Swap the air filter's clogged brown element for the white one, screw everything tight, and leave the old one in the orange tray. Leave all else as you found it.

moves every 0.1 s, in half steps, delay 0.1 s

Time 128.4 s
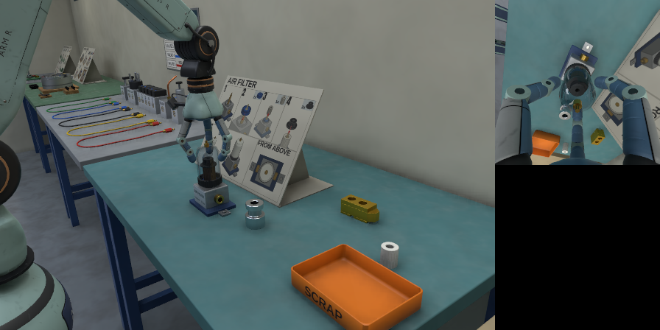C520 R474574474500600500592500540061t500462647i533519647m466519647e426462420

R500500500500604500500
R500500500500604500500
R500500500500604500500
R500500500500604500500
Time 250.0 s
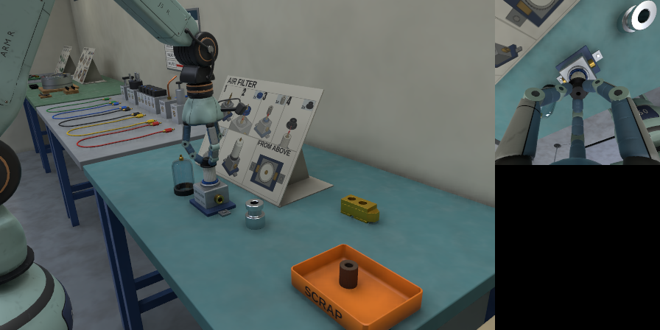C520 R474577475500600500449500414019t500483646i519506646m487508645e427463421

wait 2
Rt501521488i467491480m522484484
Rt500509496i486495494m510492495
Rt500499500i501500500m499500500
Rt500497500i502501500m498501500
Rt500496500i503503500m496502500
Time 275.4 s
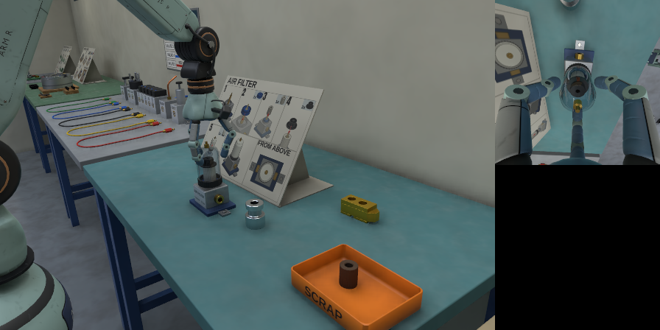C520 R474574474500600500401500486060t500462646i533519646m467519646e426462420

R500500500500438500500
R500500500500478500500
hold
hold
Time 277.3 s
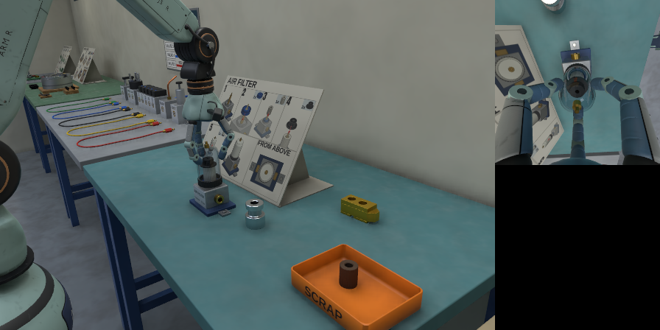C520 R474574474500600500401500516049t500467646i528515646m472518646e426462421

R500500500501606502500
R500500500501606502500i468482482m530479482
R500500500500608500500
R500500500500608500500
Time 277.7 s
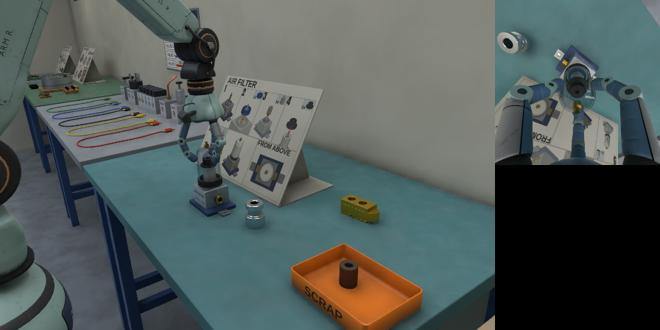C520 R474575474500600500435499576048t500468646i528516646m473518646e426462421

R500500500501608502500
R500500500501606502500
R500500500501606502500
R500500500501608502500
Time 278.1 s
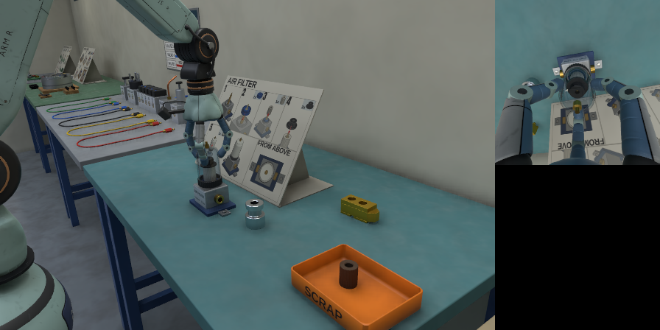C520 R474575474500600500522500598048t500468646i527516646m473518646e426462421

R500500500500608500500
R500500500500606500500
R499500498501606502500
R499500498501608502500
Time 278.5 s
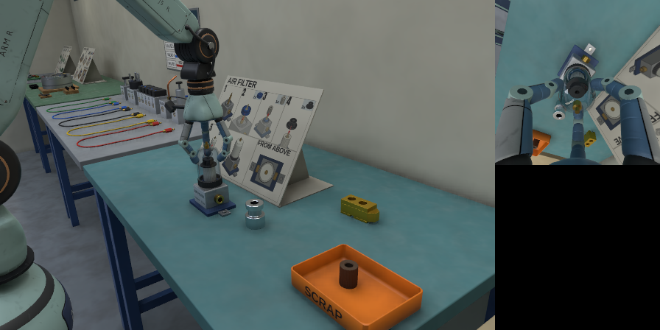C520 R474575474500600500586500551048t500468646i527516646m473518646e426462421

R500500500500608500500
R500500500500606500500
R499500498500606500500
R499500498500606500500
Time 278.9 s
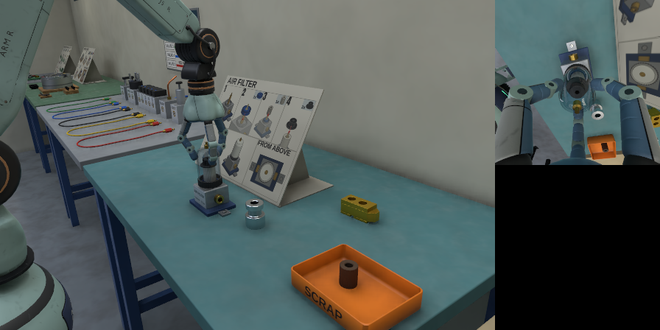C520 R474575474499600500596501471048t500468646i528515646m473518646e426462421

R498500501500606500500
R498500501500606500500
R498500501500608500500
R498500501500608500500
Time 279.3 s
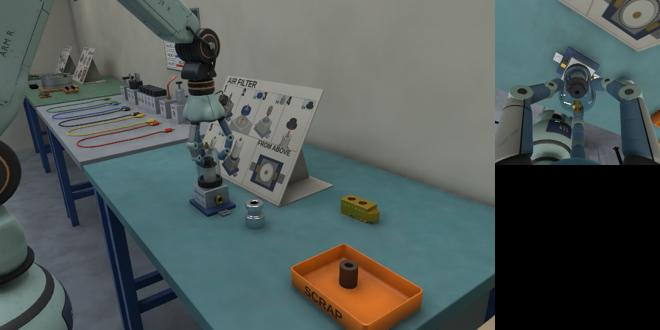C520 R474575474499600500545500411048t500468646i528516646m473518646e426462421

R500500500500608500500
R500500500500606500500
R498500501500600500500
R498500501500560500500
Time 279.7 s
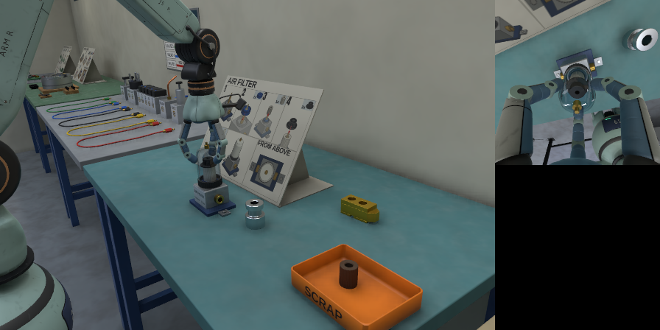C520 R474575474499600500475500403048t500468646i528515646m473518646e426462421

R500500500500520500500
hold
R500500500500500500500
Rt500519493i475487489m523483489
R498500501500498500500t500507498i491495497m508494497
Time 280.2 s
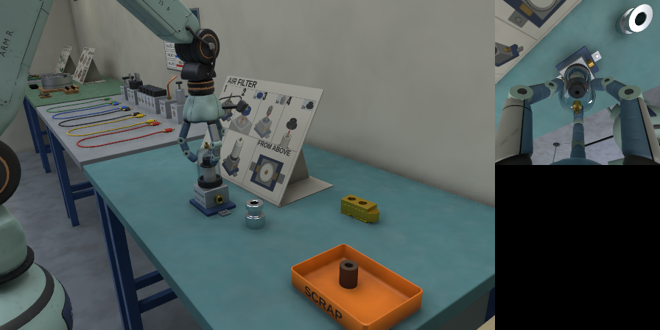C520 R474575474499600500450500414048t500468646i528515646m473518646e426462421

R498500501500492500500t500499500i501500500m499500500
R501500502500484500500t500497500i503501500m498502500
R501500502500470500500t500497500i503502500m497502500
R500500500500442500500
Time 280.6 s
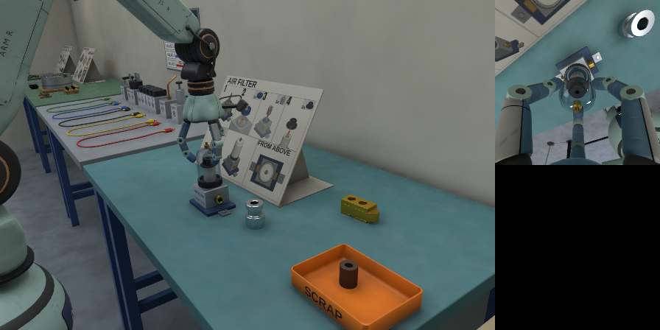C520 R474575474499600500458500409054t500465646i530517646m470519646e426462421

R500500500500418500500t500499500i501500500m499501500
R500500500500408500500i501500500m499501500
R500500500500404500500t500499500i502501500m499500500
R500500500502404499500m498500500
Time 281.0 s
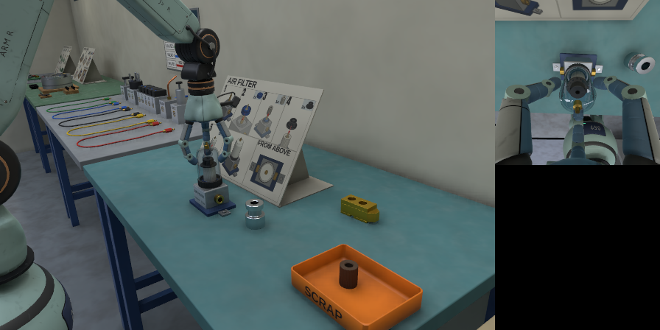C520 R474575474499600500519500402057t500463646i532518646m469520646e426462421

R500500500502404499500m498499500
R500500500499406498500
R500500500499406498500t500499500
R500500500500404500500
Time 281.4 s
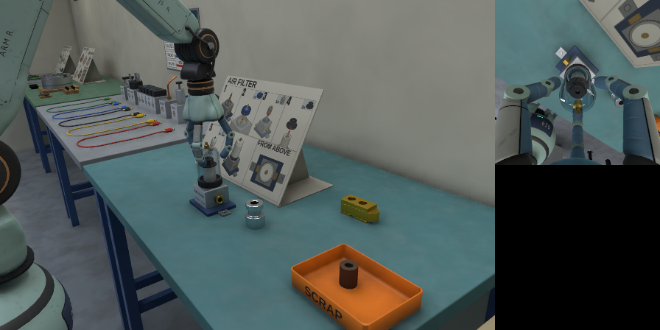C520 R474575474500600500579500439060t500463646i533519646m467519646e426462421

R500500500500404500500t500499501
R500500500500404500500
R500500500500404500500
R500500500500406500500
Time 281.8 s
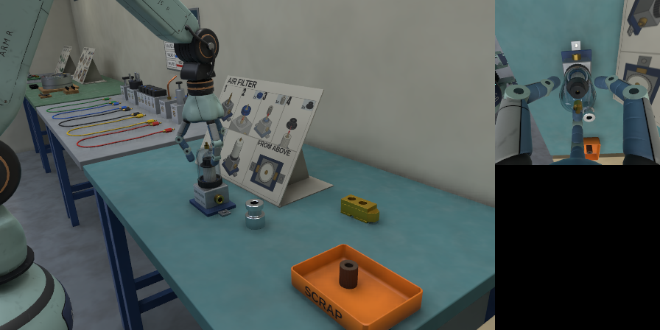C520 R474575474500600500600500508060t500461647i533519646m467519646e426462421

R500500500500404500500
R500500500500404500500
R500500500500412500500
R500500500500446500500
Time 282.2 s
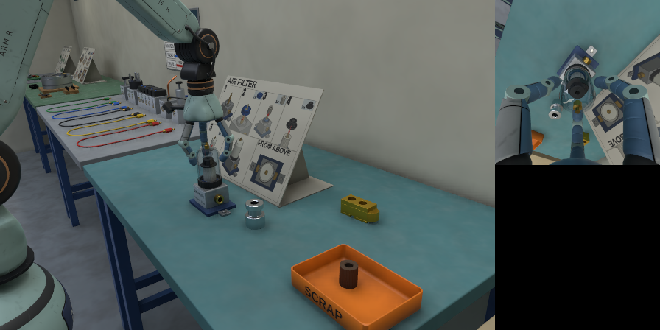C520 R474575474499600500569500572060t500461647i533519646m467519646e426462421

R500500500500480500500
hold
hold
R500500500500504500500t500506500i496498501m504498501
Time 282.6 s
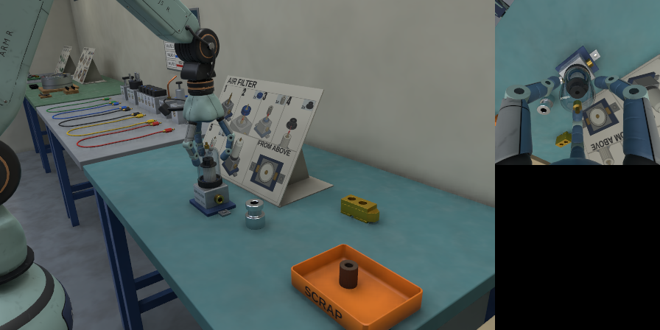C520 R474575474499600500556500583060t500461647i533519646m467519646e426462421

R500500500500508500500
R500500500500518500500i496498500m504498500
R500500500500530500500t500501500i495497500m505497500
R500500500500550500500i498499500m500499500
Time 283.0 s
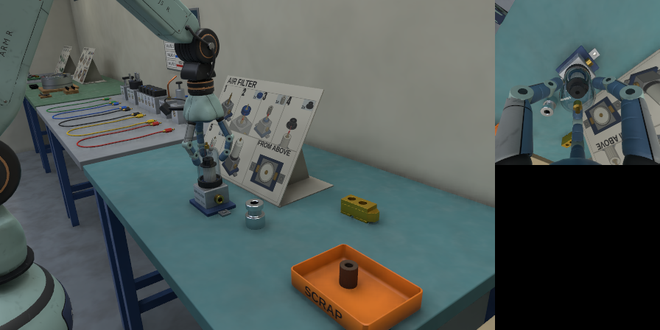C520 R474575474499600500564500576053t500466647i530517647m470518647e426462421

R500500500500570500500t500511496i486493495m513491495
R500500500500578500500t500522492i474487488m525484488
R500500500500580500500t500529487i465482480m534479480
R500500500500580500500i466483481
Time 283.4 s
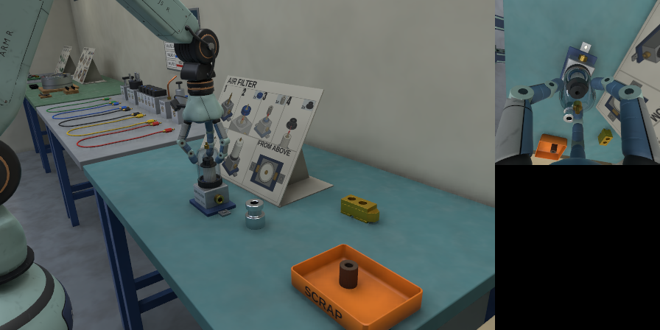C520 R474575474500600500594500534049t500468646i528515646m472517646e426462421

R502498499500578500500t500527488
R502498499500570500500i467483482
R501498497500562500500
R501498497501560502500
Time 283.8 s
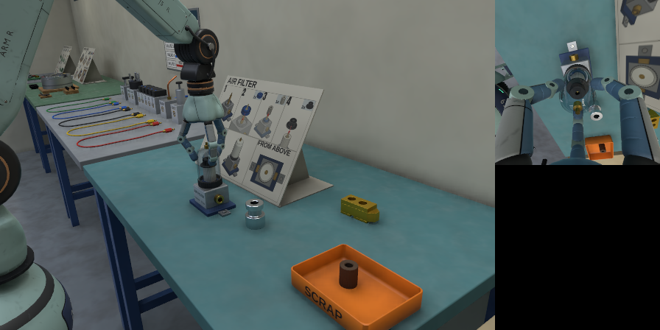C520 R474575474500600500598500478048t500469646i528515646m472518646e426462421

R499498498501560502500
R499498498500558500500
R499498498500558500500
R499498498500558500500i466484482m531478482
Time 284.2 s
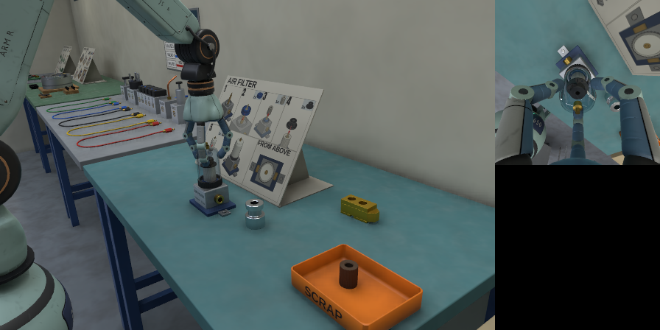C520 R474575474499600500578500438048t500469646i528515646m472518646e426462421

R499498498500558500500
R499498498500558500500
R499498498500558500500
R499498498501558502500
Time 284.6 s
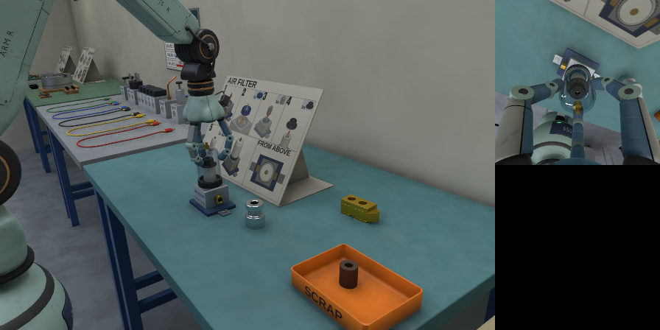C520 R474575474500600500549500413048t500469646i528515646m472517646e426462421

R499498498501556502500i465486482
R499498498500542500500
R500500500500490500500
Ri463488482m529476482
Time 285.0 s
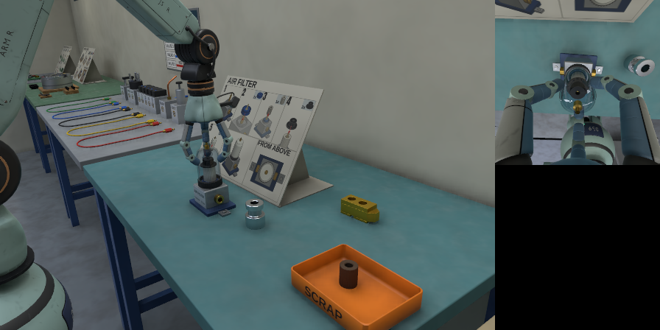C520 R474575474500600500513500401048t500469646i530513646m474518646e426462421

hold
Ri467484482m533479481
hold
R497500499500502500500
R497500499500512500500
R497500499500522500500
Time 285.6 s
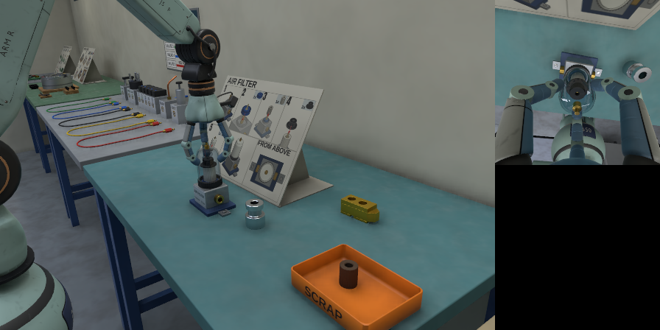C520 R475575474500600500522500403048t500469646i527516646m471516646e427462421

R497500499501526502500
R497500499501526502500
R499500498500520500500t500526489i464488482
R500500500500514500500i462490482m528475482
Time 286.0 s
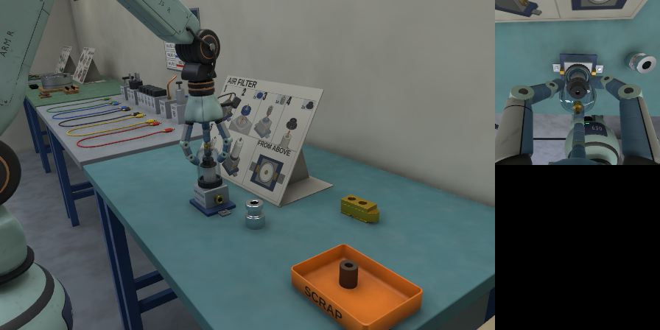C520 R474575474499600500506500400048t500469646i530512646m475519646e427462421

R500500500500496500500i461492481m526474482
Ri460492481m525472482
hold
hold
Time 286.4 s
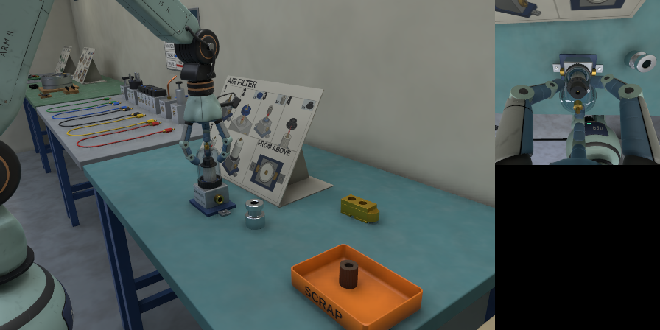C520 R474575474499600500507500400048t500469646i530513646m475519646e426462421

Ri460492481
Rt500514495i479493492m516487493
Rt500499500i499500500m501500500
Rt500498500i502501500m498501500
Rt500496500i503502500m496501500
Rt500490500i507507500m489504500
Rt500475500i519515500m477509500
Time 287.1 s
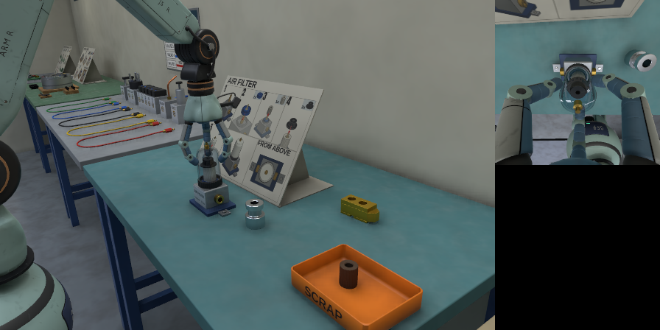C520 R474575474499600500506500400055t500465646i534514646m472521646e426462421

Rt500478500i517514500
Ri512510500
Rt500496500m494502500
hold
